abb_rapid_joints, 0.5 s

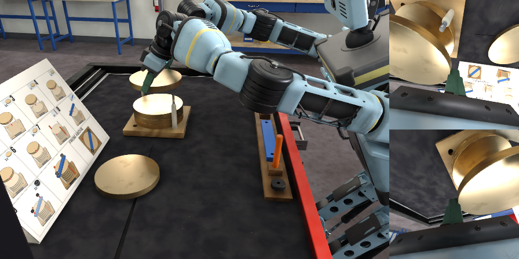R joints 136 7 -90 53 81 -85 50, 709 -77 174, 46 -5 -89, 8 100 -2, 0. L joints 133 12 -84 53 79 -84 37, 725 110 174, 46 -4 -89, 7 100 0, 0. Torso joints 388. Base. Camera 440 938 528, 14 -85 -50, -99 -16 -1
T_ROB_R: MoveAbsJ [135.9,7.4,-89.9,53.4,80.6,-85.5,50.4], vmax, fine, tool0;
T_ROB_R: g_MoveTo 0.0;
T_ROB_L: MoveAbsJ [132.7,12.2,-83.6,52.7,79.3,-83.6,36.5], vmax, fine, tool0;
T_ROB_L: g_MoveTo 0.0;
Set_torso [387.8];
Set_base [0.0,0.0,0.0];

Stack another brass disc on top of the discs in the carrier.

T_ROB_R: MoveAbsJ [132.4,9.8,-89.6,60.8,78.2,-81.3,55.1], vmax, fine, tool0;
T_ROB_L: MoveAbsJ [128.7,14.1,-82.8,60.1,77.9,-79.3,40.4], vmax, fine, tool0;
Set_base [0.0,-0.1,0.0];
